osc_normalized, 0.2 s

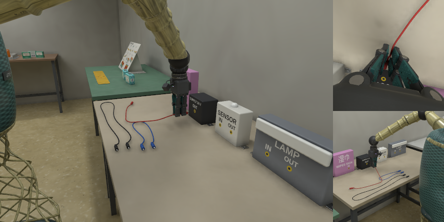R 820 35 57, 4 1 -100, -16 99 0, 11. Base. Camera 557 -849 400, 21 91 -35, 97 -22 0

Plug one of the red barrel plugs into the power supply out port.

[0.000, 0.000, 0.000, 0.000, 0.000, 0.000, 1.00, 0.000, 0.000, 0.000]
